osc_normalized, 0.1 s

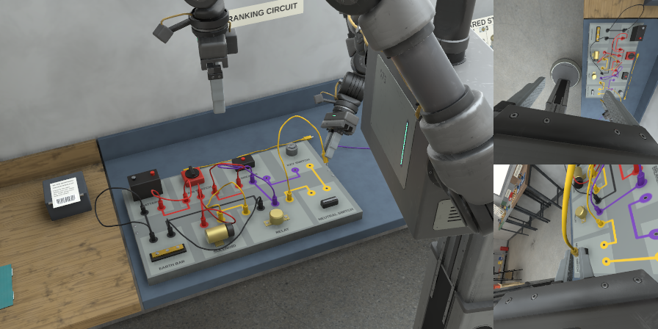R 153 -376 166, 49 62 -61, 33 -79 -52, 12. L 450 -79 590, 0 0 -100, 0 -100 0, 110. Base. Camera 470 828 1135, -6 -78 -63, -99 12 -5

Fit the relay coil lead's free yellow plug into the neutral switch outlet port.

[0.060, 0.008, -0.058, -0.177, -0.036, 0.020, 1.00, 0.000, 0.000, 0.000, 0.000, 0.000, 0.000, -1.00, 0.000, 0.000, 0.000]
